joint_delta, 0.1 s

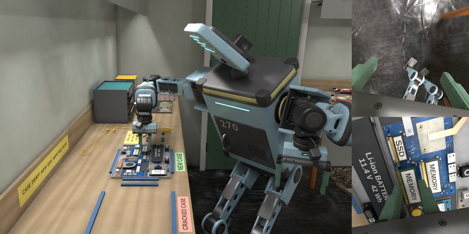R joints 97 86 -77 137 82 -85 2, 335 -363 40, 0 0 -100, 76 -65 0, 29. L joints 137 90 -93 135 -80 100 -106, 334 389 153, 0 0 -100, 47 -88 0, 110. Torso joints 364. Base. Camera 1143 752 591, -64 -71 -28, -75 66 1

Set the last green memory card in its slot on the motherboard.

R488496493496485512499497 B500500500
